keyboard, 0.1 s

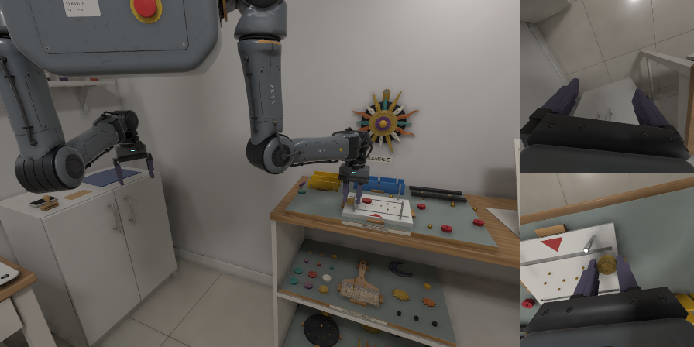R 311 396 819, 0 100 0, -91 0 42, 33. L -468 307 877, 0 100 0, -82 0 -58, 94. Base. Camera 456, -1 33 94, 100 4 0

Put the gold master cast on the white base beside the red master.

R> d10 r2 s4 x32
